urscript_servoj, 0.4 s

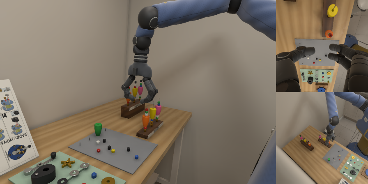R joints 124 18 -114 109 -68 26 -29, 688 15 172, -1 -1 -100, -88 -48 1, 38, tips 0 -31 158, 15 29 160, -15 29 160. Torso joints 627. Base. Camera 43 453 393, 81 -54 -22, -54 -84 7
servoj([2.1571, 0.3055, -1.9961, 1.8963, -1.1793, 0.4565, -0.5109])
rq_move(192)
set_thumb([0.000, -0.031, 0.158])
set_index([0.015, 0.029, 0.160])
set_middle([-0.015, 0.029, 0.160])
set_torso([0.627])
set_base([0.000, 0.000, 0.0000])

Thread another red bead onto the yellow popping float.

servoj([2.1194, 0.1702, -1.9522, 1.8597, -1.1493, 0.4424, -0.3917])
rq_move(191)
set_torso([0.625])
set_base([0.000, 0.000, 0.0002])
